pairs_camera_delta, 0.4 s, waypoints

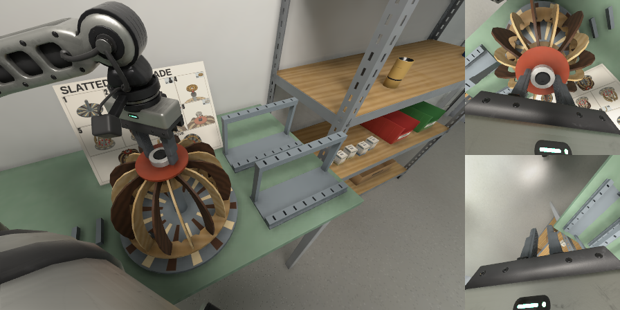R 381 44 271, 0 70 72, -95 -23 22, 20. L -144 -1 383, -1 70 72, -94 -24 23, 45. Base. Head 26 46. Camera 498, 0 -70 -72

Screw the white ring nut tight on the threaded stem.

R: position x=+0 y=+0 z=+0 | L: position x=+0 y=+1 z=-1 rotation rx=-0.1 ry=+30.7 rz=+30.8 grip=+15 | base forward=+0 left=+0 turn_left=+0.0
